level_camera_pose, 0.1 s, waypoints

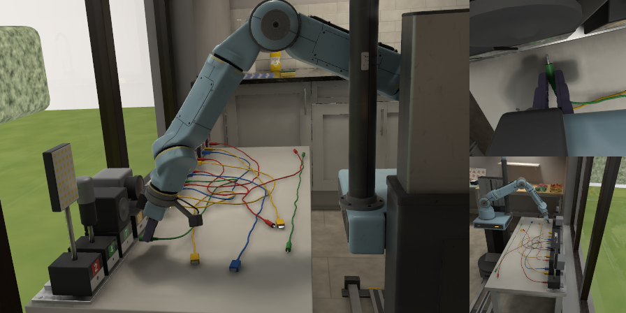R -214 420 937, -39 92 5, 15 1 99, 10. Base. Camera 469, -2 26 97, 100 6 0
R446605484461592505515501599010 B500500500

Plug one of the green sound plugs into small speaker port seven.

R445607484460592505514501599000
